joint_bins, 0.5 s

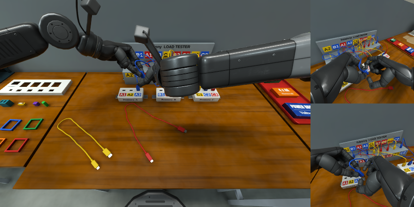R joints 129 25 -103 118 52 -67 148, 540 43 167, 30 64 -71, 90 -43 0, 16, tips 17 25 107, 17 68 108, 7 44 73, -10 40 64, -22 40 57. L joints 123 47 -96 101 114 -45 48, 545 56 194, -26 -63 -74, -95 31 6, 0, tips 14 -38 125, 16 -56 126, 7 -45 64, -10 -41 57, -21 -41 52. Torso joints 139. Base. Head 0 36. Camera 199 1 427, 65 0 -76, 0 -100 0

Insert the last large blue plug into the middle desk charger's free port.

128 147 128 147 125 126 126 40 128 129 128 128 128 128 128 128 128 128 128 129 129 128 129 128 128 128 128 128 128 128 0 128 128 128 128 128 128 128 128 128 128 127 128 128 127 127 128 128 128 128 128 128
